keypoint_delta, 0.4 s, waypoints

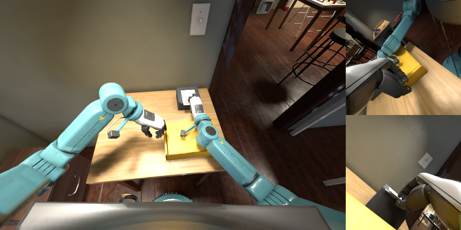R 91 505 433, -7 68 73, -7 -73 68, 7, tips 16 36 124, 21 58 126, 4 58 125. L -75 470 239, -10 100 -1, -99 -10 -11, 12, tips 15 -33 125, 21 -61 125, 4 -60 125. Base. Camera 1370, 0 81 58, 100 0 0

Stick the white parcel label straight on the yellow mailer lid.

R500497499499494507500504497t500506499i500494499m500496499 L500500500504500500496500499t500500500m500500500
